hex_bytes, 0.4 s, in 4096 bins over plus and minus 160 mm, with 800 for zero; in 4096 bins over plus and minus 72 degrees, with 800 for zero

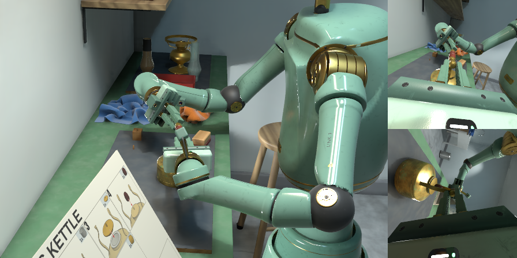R -29 529 1269, 46 20 -87, 49 -87 6, 14. L -10 529 1146, -13 0 99, 99 0 13, 17. Base. Camera 681, 1 39 92, 100 -4 0

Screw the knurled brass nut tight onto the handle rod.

800800800800800800FFF8018047E87FB7F826FFFF800800800
